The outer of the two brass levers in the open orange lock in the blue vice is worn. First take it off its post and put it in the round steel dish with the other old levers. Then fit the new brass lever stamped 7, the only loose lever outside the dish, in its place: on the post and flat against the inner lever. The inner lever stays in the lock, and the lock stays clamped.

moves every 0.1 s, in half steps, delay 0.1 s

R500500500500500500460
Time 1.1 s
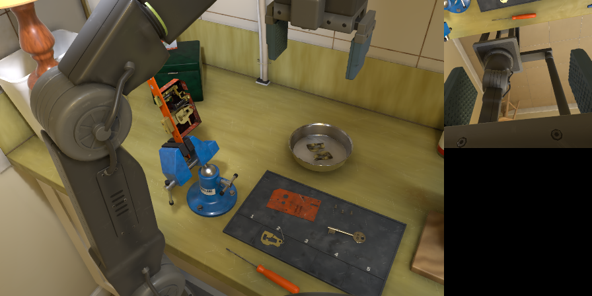C543 R528567360500600500584500446094

R497502501502498501460
R494508504504494501460
R487516508506488500460
R479524512511482500461
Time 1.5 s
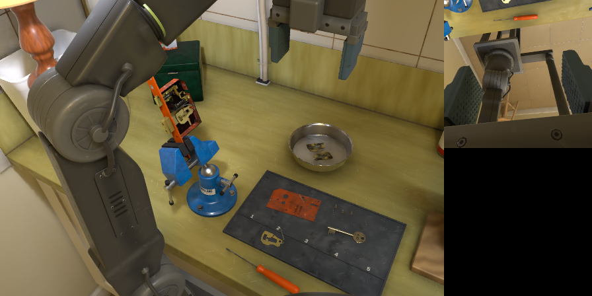C543 R526569361500600503587502450072

R471532517516474502500
R467538520518468502500
R464542523521466501500
R462542524521466501500
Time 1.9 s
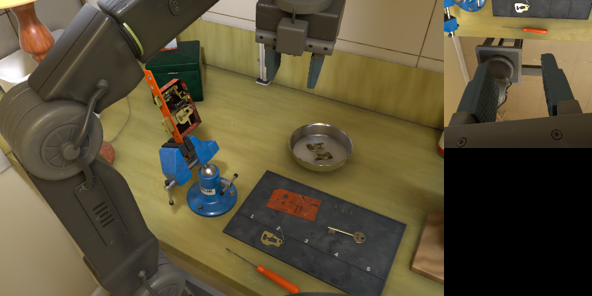C543 R521575365497599513594507467042

R462542524520466503500
R464540523520468503500
R464542523520468503500
R464542523521466501500
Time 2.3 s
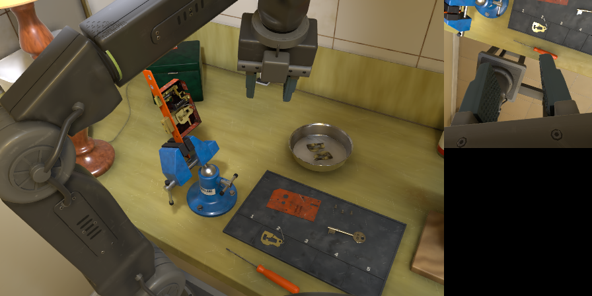C543 R512585370490595528599512495042

R463542525521466501500
R463542525521466501500
R463542527520466503500
R463542527520466503500
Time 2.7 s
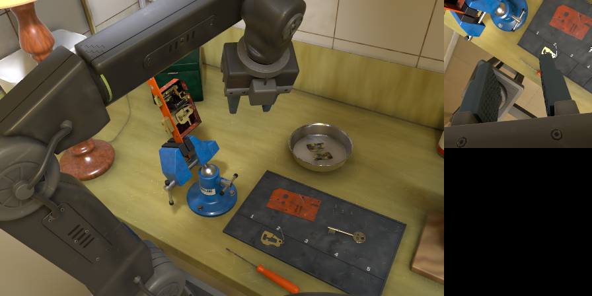C543 R504594376480590538597512522042

R463542527521466501500
R465542528521468501500
R465540528520468503500
R463540527520466503500
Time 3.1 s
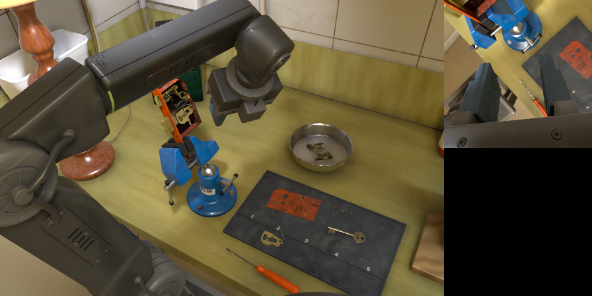C543 R497602381471584545590508543042

R460542528521466501500
R462542529521466501500
R465538526518468502500
R469534523516472502500
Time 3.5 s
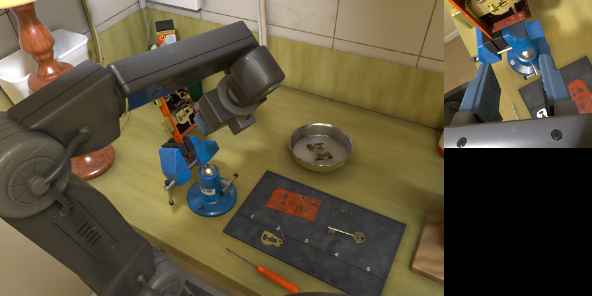C543 R488612388456576548574501567042

R474526518515478501500
R483518513510486501500
R492508506504492501500
hold
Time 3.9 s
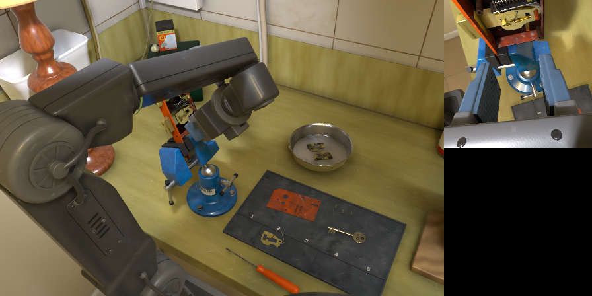C543 R484616391450572548566496575042

R500500500
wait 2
R497502501500500500480
R494502504
R491504507502500501500
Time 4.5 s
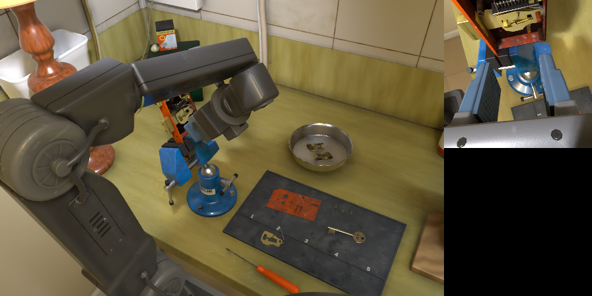C543 R484616391450572548566496575042

R488506510
R486506510504498501500
R485506512
R485506512
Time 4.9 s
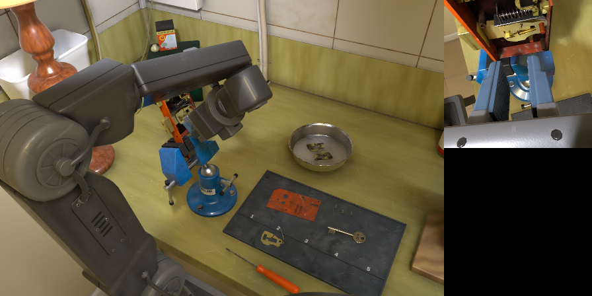C543 R481617393449571549565495576022

R485506512502498501500
R488504510
R488504510
R488504510
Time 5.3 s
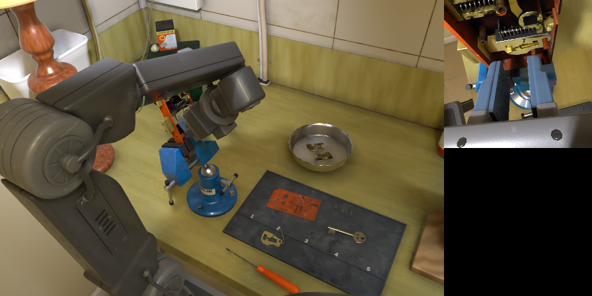C543 R479618395448570549564494576022

R488504510
R491504507
R494502504
hold
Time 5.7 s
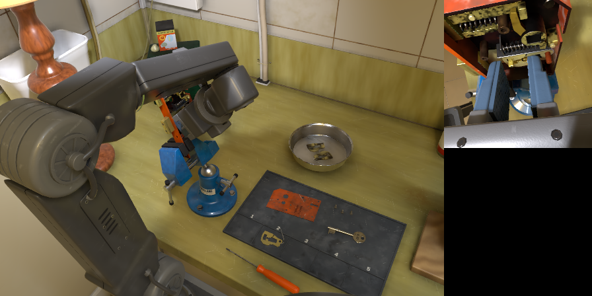C543 R476619397448570549565494576022

R499500502
hold
hold
hold
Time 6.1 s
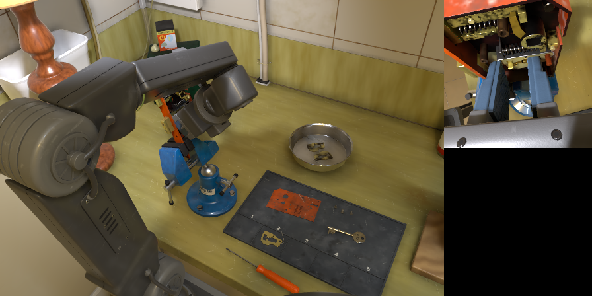C543 R476619397448570549564494576022

R500500500500500500478
hold
hold
hold
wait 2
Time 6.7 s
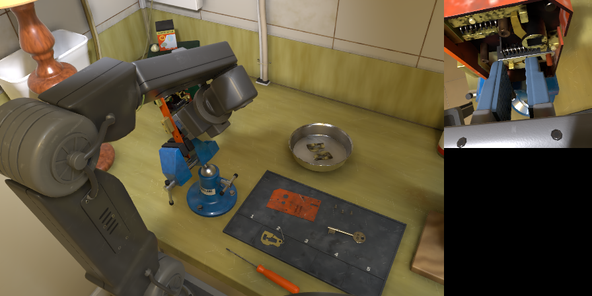C543 R476619397448570549564495576018

hold
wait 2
R503500499
R505498498
R508498494
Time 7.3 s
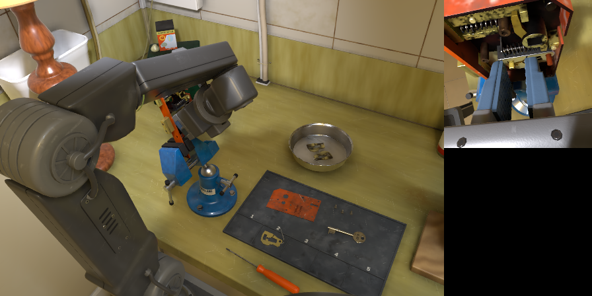C543 R476619397448570549564495576017

R509498493
R509496493
R509496493
R509498493
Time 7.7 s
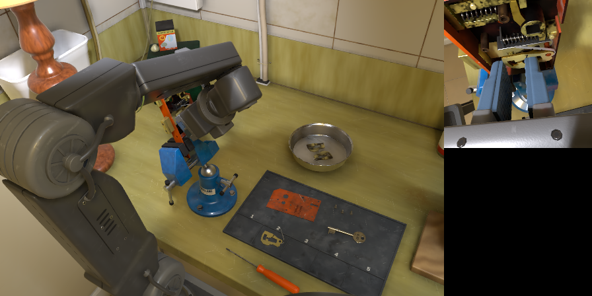C543 R478619395448570549564494576017

R509498493
R509498493
R506496496
R503498497
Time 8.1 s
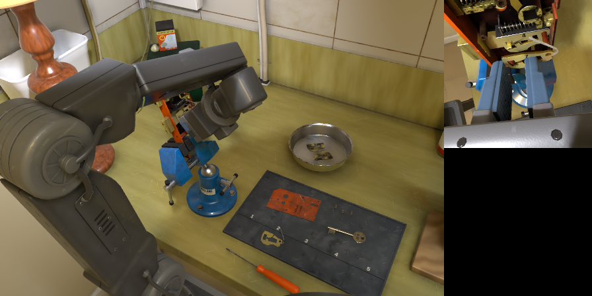C543 R480618394448570549565495576017

R503498499
hold
hold
hold
R506498494496502499500
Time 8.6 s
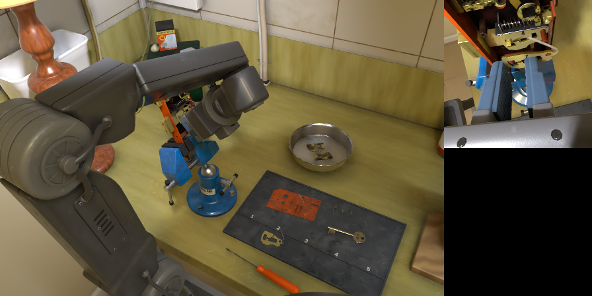C543 R480618394448570549565494576017

R513496488492504497500
R527494484486508493500
R539498486480512491500
R551508495475514487500
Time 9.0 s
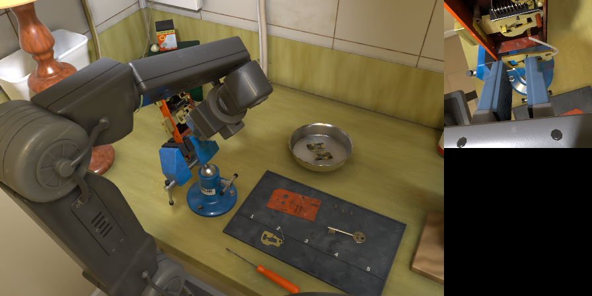C543 R485617391454577545568499573017

R560518504469516485500
R564526517468518482500
R564532523468518482500
R563534527470518483500
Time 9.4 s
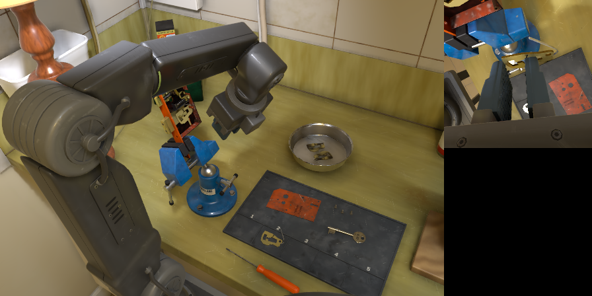C543 R497621393467589532576505565017

R563534527470518483500
R563532527469516485500
R564534529469516485500
R564534529468518482500
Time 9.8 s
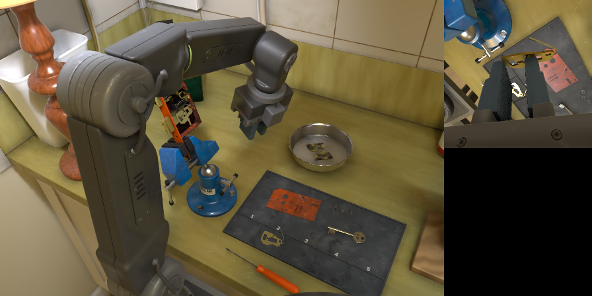C543 R510628399480597514584509553017

R562534529468518482500
R562534529468518482500
R564534529470518483500
R561532530470518483500
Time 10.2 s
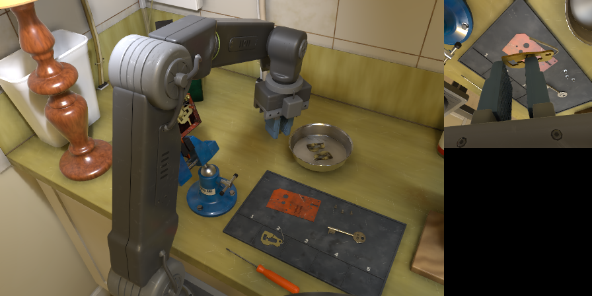C543 R525636406494599490592509538017

R561532530469516485500
R561534530469516485500
R561534530470518483500
R558536529470518483500
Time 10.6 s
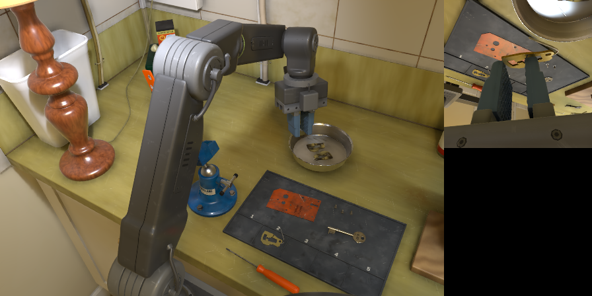C543 R538643412503595468597505524017

R554538528471514485500
R541538521479510488500
R529536515486508493500
R514528509493504495500
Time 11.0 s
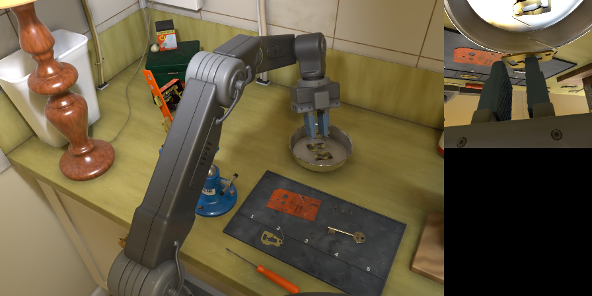C543 R547651417507588453599500515017

R507520505
R502510501500500500500
hold
hold
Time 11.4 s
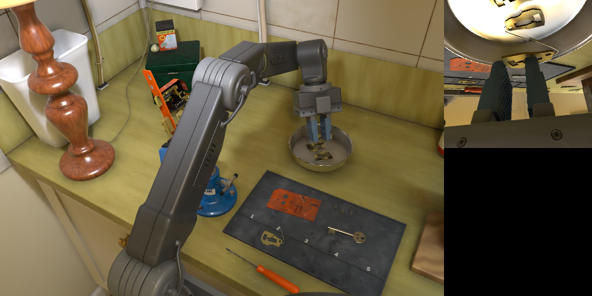C543 R548653417507587452599500514017

hold
R499510502
R499520502
R497534501
R497540503
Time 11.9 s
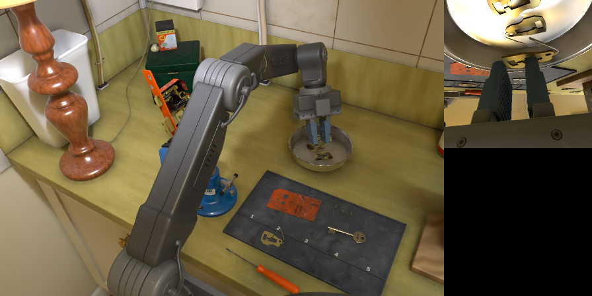C543 R548657417507587452599500514017

R499540504
R499530502
R500520500
R500512500500500500511
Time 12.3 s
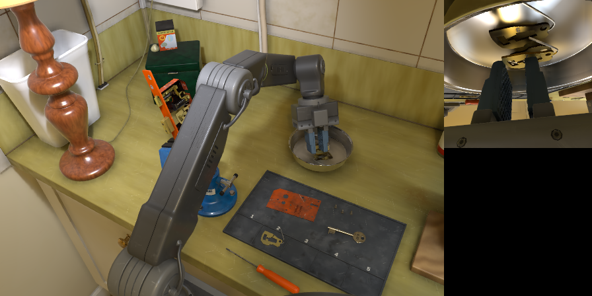C543 R547664418507587452599500514017

R500506500
hold
hold
hold
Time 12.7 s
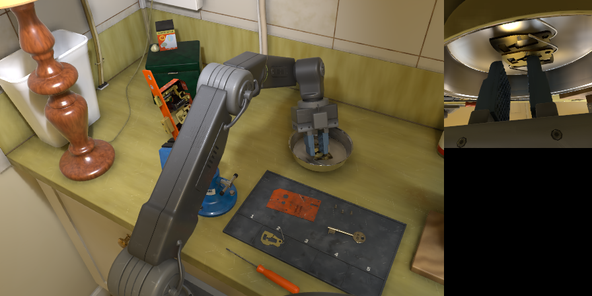C543 R547665418507587452599500514028

hold
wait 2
R500492500
R499478497500502500517
R491456488500506500500
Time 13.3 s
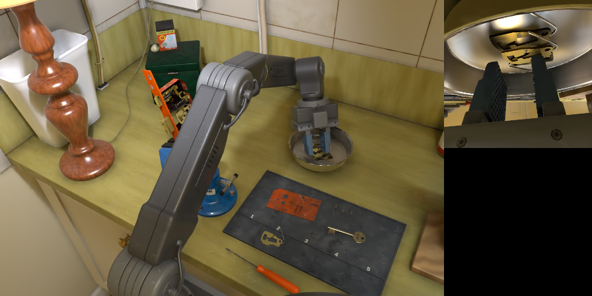C543 R547664418507587452599500514028

R483440475500512500500
R473438456500518500500
R465448439500524500500
R455472424500530500500
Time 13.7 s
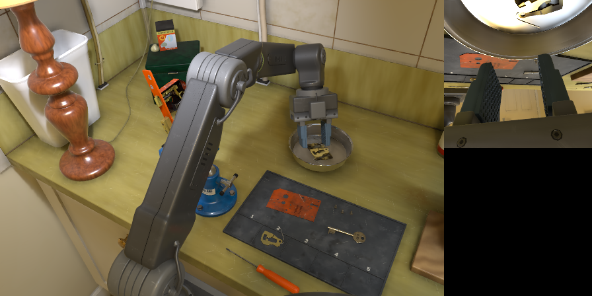C543 R542651409501587451600499502045

R448492413500534500500
R442504407500534500500
R441508404500534500500
R441510404499536502500
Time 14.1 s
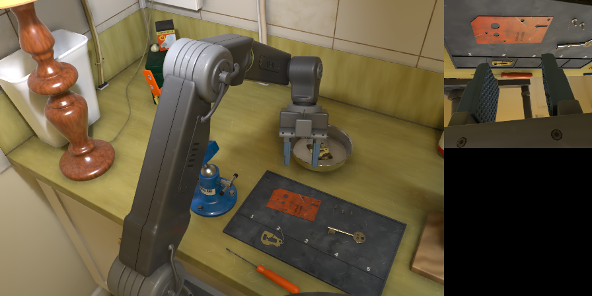C543 R532650393491588453598499481045

R442510407499534502500
R446512413500532500500
R450516419500530500500
R457522430500526500500
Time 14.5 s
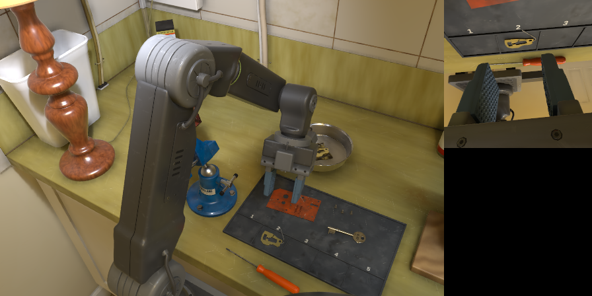C543 R519653372479588457589499455045

R465524443499520502500
R477520464499512502500
R486514480500506500500
R494508492
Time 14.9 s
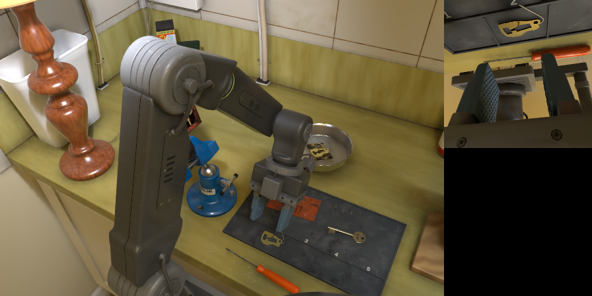C543 R514657363474588459584500446045

hold
R500500500500500500500
hold
R500500500
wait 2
R500504500502500501476
R499510497504500501500
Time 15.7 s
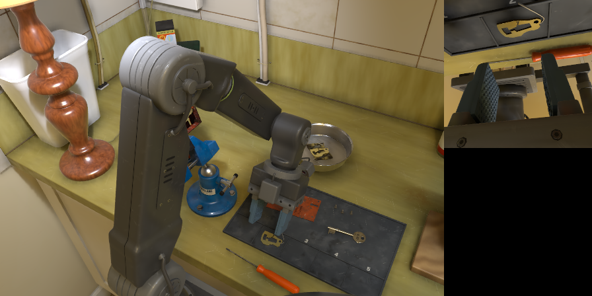C543 R513658363474588460584500446045

R495516496508500503500
R493520495509500503500
R493524495511500504500
R493524495512500502500
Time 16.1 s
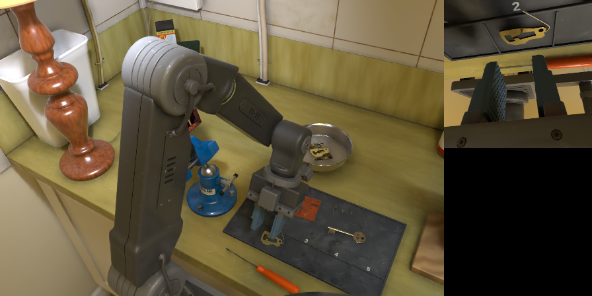C543 R512662362472589465584505446025

R495522496509500503500
R497518497508500503500
R498516499
R498512499
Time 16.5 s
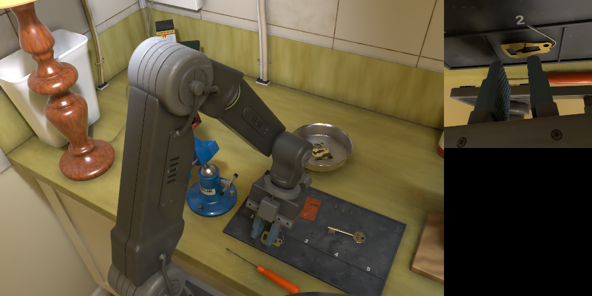C543 R511667361470591471584510446021

R499510502
R500508500
R502504501
R503502499
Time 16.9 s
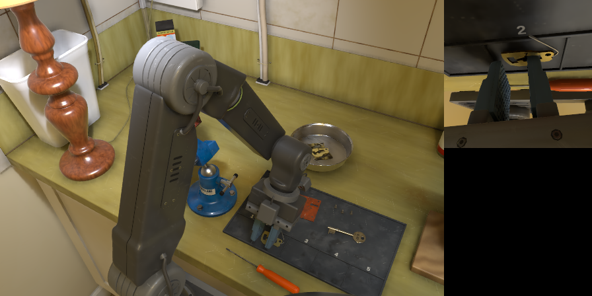C543 R511668361470591470584510446021

hold
R503500499
R503500497
hold
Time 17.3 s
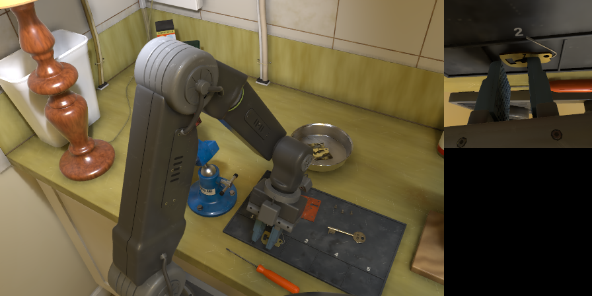C543 R512668361470591471584510446021

R502500501498506495500
R499500504494514492500
R499502504493518491500
R499502504493518491500
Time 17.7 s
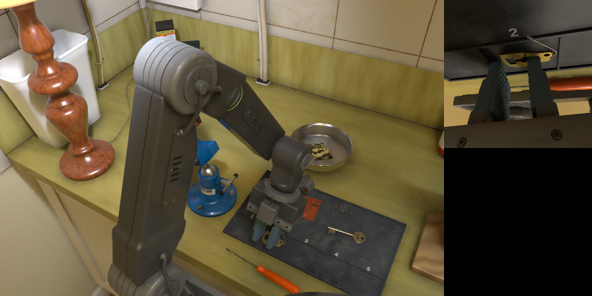C543 R512668361472591470580505441021

hold
R499500502499504497500
hold
hold
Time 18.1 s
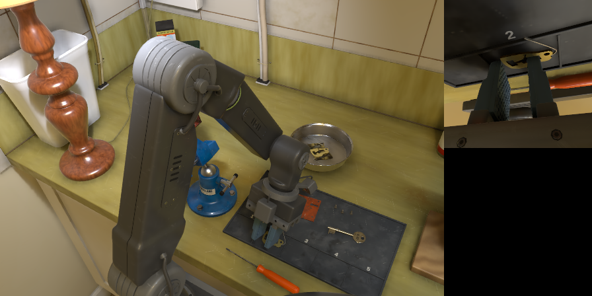C543 R512669362473591469576501435021

R500500500500500500479
hold
hold
hold
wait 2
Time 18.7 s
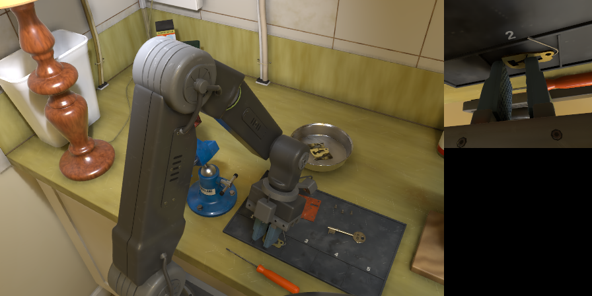C543 R512669362473591469576501435017

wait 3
R500498500
R498494499
R498486499
R499482497
R501486498
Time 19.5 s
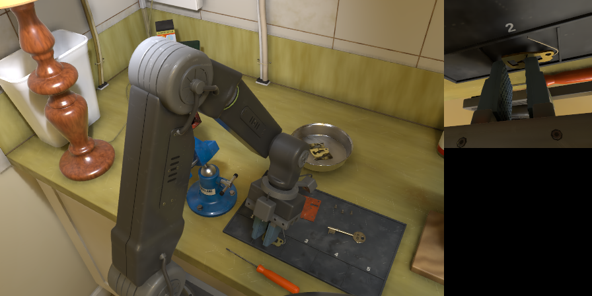C543 R511666361473591470576501435017

R500490500
hold
hold
hold
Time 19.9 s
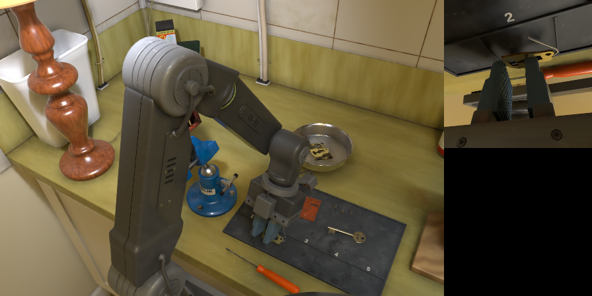C543 R511665361473591469576501435017

R498496499502496501500
R495490502504492499500
R492482506509486499500
R490474511511480500500
R487466512515474501500
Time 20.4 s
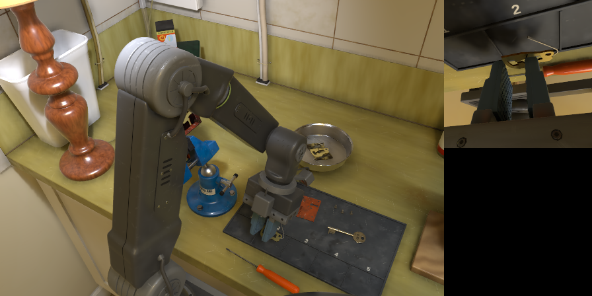C543 R510662362476593472581503441017

R482460515517470500500
R482458515519468500500
R481458517519468500500
R483458517519468500500
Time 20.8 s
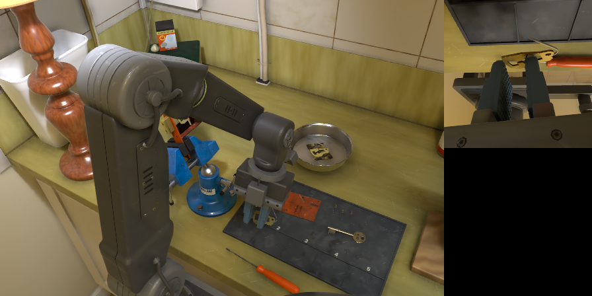C543 R507654365481596479592509461017

R483460517520468499500
R483460517519468500500
R483460517519468500500
R483460519519468500500
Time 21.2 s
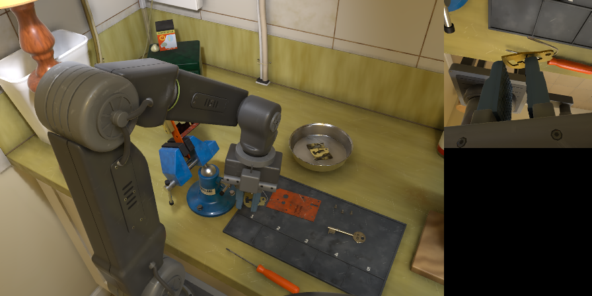C543 R503645369485598488598513485017

R483458519519468500500
R483458519519468500500
R484458520519468500500
R484458522520468499500
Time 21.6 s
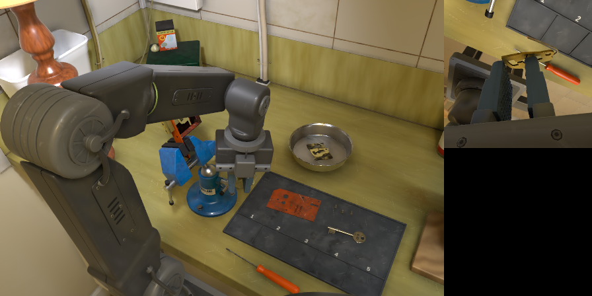C543 R499636373487599499599513511017

R482460521519468500500
R483460519519468500500
R484460522519468500500
R481462523519468500500
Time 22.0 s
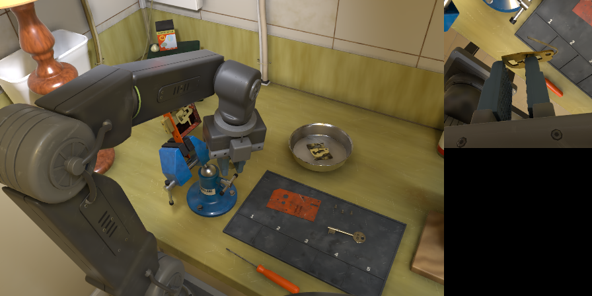C543 R496629377487599508594510532017

R479466524519468500500
R475472527519468500500
R471478532519468500500
R466486535519470500500
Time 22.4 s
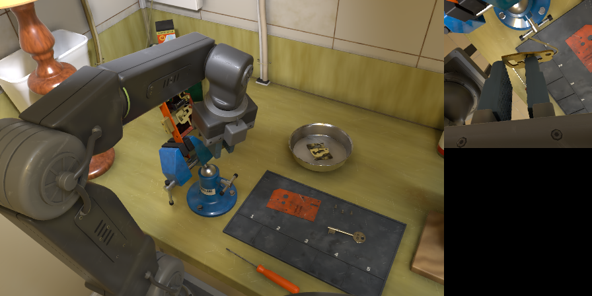C543 R491621383483597520582503557017

R466492535517474500500
R470496530513480500500
R475498523508488501500
R481500517504494499500
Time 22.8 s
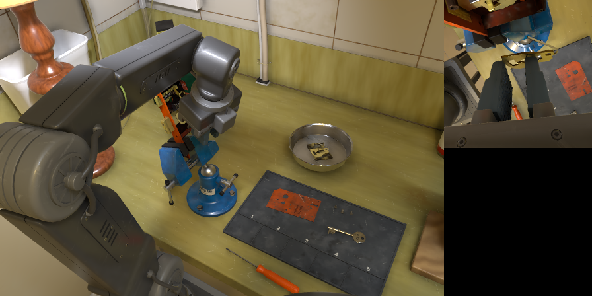C543 R485619389479594526572497569017

R490502511
R496502505
hold
hold
